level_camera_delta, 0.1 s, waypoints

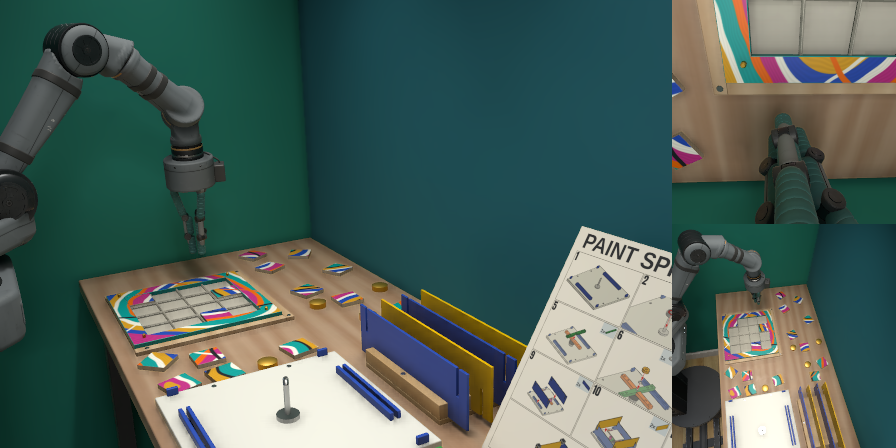R -313 450 1472, -1 100 10, -35 9 -93, 9. Base. Camera 522, -1 27 96, 100 5 0

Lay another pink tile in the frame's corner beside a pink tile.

R530500550505470499501 B500500500
